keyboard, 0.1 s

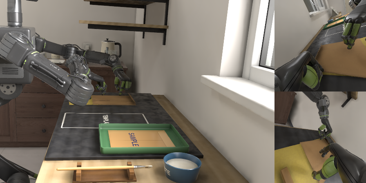R -192 364 1465, 13 99 11, 71 -17 68, 62, tips 16 8 125, 19 91 128, 5 79 123, -10 40 66, -22 39 60. L -73 384 1600, -5 96 -28, -67 18 72, 0, tips 21 -44 80, 17 -47 124, 6 -44 74, -10 -40 66, -22 -39 60. Base. Camera 413, 1 22 97, 100 -6 0

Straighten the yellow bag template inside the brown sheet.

R> z34 index 1 2 -1 middle 1 3 0
